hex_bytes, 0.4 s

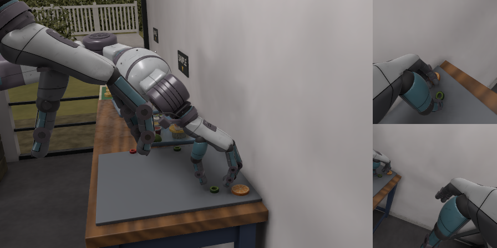R -139 184 465, 1 100 0, 100 -1 9, 119, tips 21 -14 152, 30 130 154, 6 130 155. L 60 447 842, 0 100 1, -100 0 9, 39, tips 21 -28 153, 33 -87 155, 9 -88 155. Camera 496, -1 33 94, 100 3 0

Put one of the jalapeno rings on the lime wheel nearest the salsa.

8028018008008007FF0008008008008008008008008008007FE7EF8448008007FFAC5800800800800800800800800800
